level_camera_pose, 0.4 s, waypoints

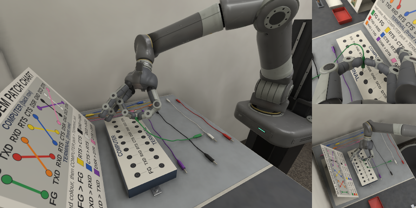R -61 274 428, -10 70 -71, -99 -4 10, 3, tips 0 -15 158, 30 98 174, 0 11 160, -30 101 173. Base. Camera 1213, 1 46 89, 100 -1 0
R485569357490570429401496510003t500500500i500500500m500500500r500500500 B500500500

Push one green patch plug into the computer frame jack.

R487571329488547413401497512000t500511493i500497501m500481488r500494502 B500500499
